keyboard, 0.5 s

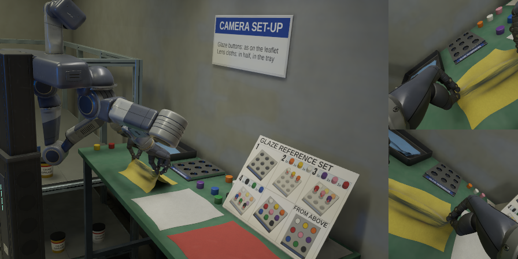R -113 557 1392, -1 100 9, 85 -4 52, 0, tips 11 44 121, 24 46 124, 5 57 123, -10 43 56, -22 42 51. L -221 557 1561, 7 100 -5, -85 4 -52, 0, tips 16 -31 123, 24 -45 124, 6 -44 124, -10 -43 56, -22 -42 51. Base. Camera 627, 2 26 97, 100 -6 0

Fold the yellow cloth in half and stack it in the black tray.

R> d1 r5 L> d1 r4 w1
